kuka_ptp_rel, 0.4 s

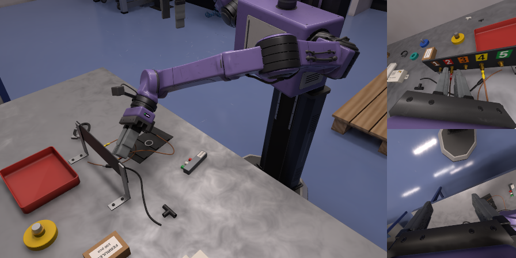R joints 154 42 61 106 97 118 -165, 393 -161 282, 0 0 -100, 0 100 0, 94. L joints 111 12 53 76 -97 -87 -82, 713 158 90, 71 48 -52, 20 -84 -50, 18. Torso joints 665. Base. Camera 826 744 623, -38 -68 -63, -87 49 -1

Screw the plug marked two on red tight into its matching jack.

R: PTP_REL {A1 -0.07, A2 -0.10, A3 0.03, A4 -0.03, A5 0.03, A6 -0.06, A7 0.08}
L: PTP_REL {A1 0.04, A2 4.91, A3 1.28, A4 4.05, A5 -5.85, A6 6.50, A7 4.91}
